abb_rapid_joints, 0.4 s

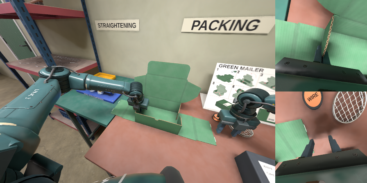R joints 109 51 -124 98 -84 74 -136, 473 -308 35, -1 -8 -100, -3 -100 9, 48. L joints 92 37 -106 104 -111 68 -109, 505 133 18, 33 -1 -94, -4 -100 0, 2. Torso joints 329. Base. Camera 111 26 453, 77 24 -58, 30 -95 0
T_ROB_R: MoveAbsJ [109.3,51.3,-124.3,97.6,-83.6,73.5,-136.0], vmax, fine, tool0;
T_ROB_R: g_MoveTo 48.1;
T_ROB_L: MoveAbsJ [92.3,36.5,-105.9,104.5,-110.7,68.3,-108.6], vmax, fine, tool0;
T_ROB_L: g_MoveTo 2.0;
Set_torso [328.7];
Set_base [0.0,0.0,0.0];

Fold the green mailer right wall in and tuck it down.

T_ROB_R: MoveAbsJ [107.4,50.3,-124.4,96.8,-84.2,72.1,-135.4], vmax, fine, tool0;
T_ROB_L: MoveAbsJ [90.9,36.3,-107.0,104.3,-112.7,67.3,-107.7], vmax, fine, tool0;
T_ROB_L: g_MoveTo 0.0;
Set_torso [327.7];
Set_base [0.2,0.0,0.0];
